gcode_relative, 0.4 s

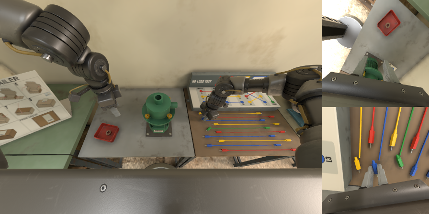R 477 -292 30, 1 -1 -100, -94 -35 0, 13. L 378 190 290, 0 0 -100, 94 35 0, 45. Base. Head 0 55. Camera 122 0 669, 57 0 -82, 0 -100 0

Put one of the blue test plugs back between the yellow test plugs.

T1 G91 G1 X-6.6 Y-0.1 Z-11.0 A0.0 B-0.1 C-18.2 S10.5
